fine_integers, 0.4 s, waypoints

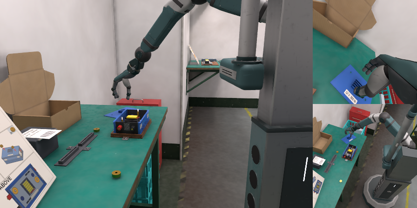R 377 606 98, 1 1 -100, 48 87 2, 52, tips 15 14 125, 21 80 125, 4 80 125. Base. Camera -835 489 376, 97 -4 -26, -5 -100 -1
37665,60615,9752,7852,30390,254,5155,1533,1357,12451,2109,8023,12538,415,8001,12536,0,0,0

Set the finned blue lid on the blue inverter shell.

41223,60503,5562,9516,30320,211,5155,1528,1376,12447,2106,8055,12539,411,8001,12532,-4,0,0
